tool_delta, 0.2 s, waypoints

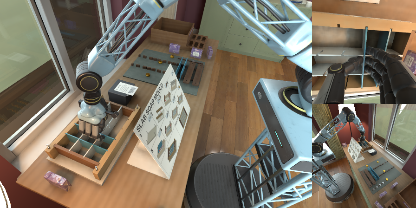R -217 641 441, -5 99 -10, -35 -11 -93, 3, tips 0 -14 175, 30 13 177, 0 12 178, -30 12 178. Base. Camera 726, 4 72 70, 100 -6 0

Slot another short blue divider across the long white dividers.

R500503460499500502505t500498500i500503500m500503500r500504500 B500500500
